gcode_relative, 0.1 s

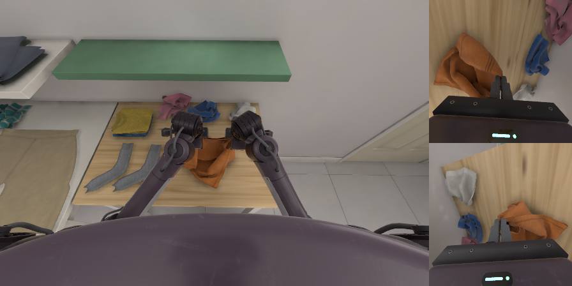R 477 -80 148, 41 4 -91, -91 5 -40, 3. L 481 60 147, 40 -7 -91, 92 0 40, 2. Base. Head 0 58. Camera 123 0 682, 53 0 -85, 0 -100 0

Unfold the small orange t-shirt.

T1 G91 G1 X0.0 Y0.0 Z0.0 A0.0 B0.0 C0.0 S0.0
T2 G91 G1 X0.0 Y0.0 Z0.0 A0.0 B0.0 C0.0 S0.6
